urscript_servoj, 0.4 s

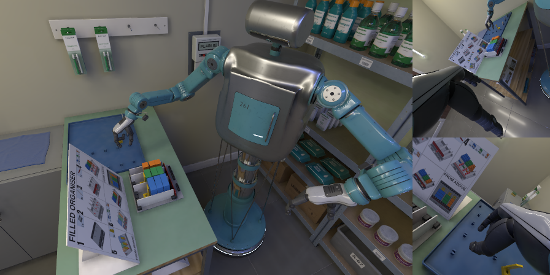R joints -6 40 18 102 36 -65 25, 414 -494 119, 8 16 -98, 89 -46 -1, 18, tips 15 24 125, 15 69 125, 6 44 74. L joints 29 63 -9 109 95 -86 -37, 400 330 302, 0 0 -100, -42 91 0, 96, tips 15 12 123, 21 -106 124, 4 -106 125. Torso joints 449. Base. Camera 886 265 857, -66 -41 -63, -57 82 6
servoj([-0.1106, 0.6916, 0.3220, 1.7765, 0.6260, -1.1291, 0.4417]) # right
rq_move(208) # right
set_thumb([0.015, 0.024, 0.125]) # right
set_index([0.015, 0.069, 0.125]) # right
set_middle([0.006, 0.044, 0.074]) # right
servoj([0.5071, 1.0969, -0.1634, 1.8990, 1.6638, -1.5048, -0.6459]) # left
rq_move(0) # left
set_thumb([0.015, 0.012, 0.123]) # left
set_index([0.021, -0.106, 0.124]) # left
set_middle([0.004, -0.106, 0.125]) # left
set_torso([0.449])
set_base([0.000, 0.000, 0.0000])

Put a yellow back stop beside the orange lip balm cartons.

servoj([0.0021, 0.5555, 0.4209, 1.7090, 0.1096, -1.3797, 0.9734]) # right
rq_move(206) # right
servoj([0.5083, 1.0963, -0.1648, 1.8987, 1.6627, -1.5053, -0.6457]) # left
